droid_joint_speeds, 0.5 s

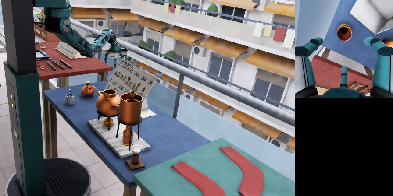R joints -30 50 63 -19 -78 -152, 617 272 194, 0 0 -100, -100 -1 0, 120, tips 0 -68 153, 59 34 153, -59 34 153. Torso joints 633. Base. Camera -466 -1399 822, 60 69 -41, 78 -62 11

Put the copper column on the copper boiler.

[0.09, -0.04, -0.22, -0.03, 0.24, 0.11, 0.42, 0.000, 0.018, 0.000, -0.025, -0.015, 0.000, 0.024, -0.014, 0.000, 0.000, 0.000, 0.000, 0.000]
